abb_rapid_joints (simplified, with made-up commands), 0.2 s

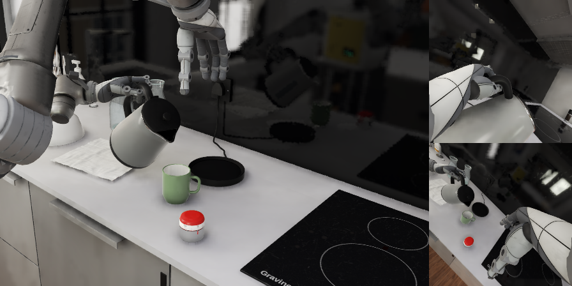R joints 142 15 92 114 -107 -96 -100, 333 -453 433, 0 0 -100, 100 0 0, 104, tips 9 -10 133, 25 112 135, 7 113 135, -11 113 131. L joints 56 35 -57 106 30 -13 98, 640 -130 252, -16 -94 -31, -89 27 -37, 0, tips 24 -78 123, 24 -85 108, 6 -55 83, -13 -56 79. Torso joints 741. Camera -430 -835 661, 84 37 -39, 42 -91 5
T_ROB_R: MoveAbsJ [142.4,14.9,91.9,114.3,-107.2,-95.9,-100.4], v10, fine, tool0;
T_ROB_R: g_MoveTo 103.7;
T_ROB_R: Set_thumb [8.8,-9.9,133.1];
T_ROB_R: Set_index [24.9,112.2,134.9];
T_ROB_R: Set_middle [6.5,112.7,135.3];
T_ROB_R: Set_ring [-11.4,113.1,131.4];
T_ROB_L: MoveAbsJ [56.5,34.9,-57.5,105.6,30.1,-13.1,97.5], v10, fine, tool0;
T_ROB_L: g_MoveTo 0.0;
T_ROB_L: Set_thumb [24.0,-78.0,123.1];
T_ROB_L: Set_index [24.0,-85.0,107.6];
T_ROB_L: Set_middle [5.6,-55.4,82.8];
T_ROB_L: Set_ring [-13.3,-56.4,78.9];
Set_torso [741.2];

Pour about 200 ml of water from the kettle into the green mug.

T_ROB_R: MoveAbsJ [142.4,14.9,91.8,114.5,-107.2,-95.9,-100.6], v10, fine, tool0;
T_ROB_L: MoveAbsJ [59.3,36.0,-59.8,106.4,30.1,-15.4,96.7], v60, fine, tool0;
T_ROB_L: Set_thumb [28.1,-95.0,109.9];
T_ROB_L: Set_index [24.3,-79.9,105.8];
T_ROB_L: Set_middle [5.5,-54.9,80.4];
T_ROB_L: Set_ring [-13.3,-55.6,76.0];
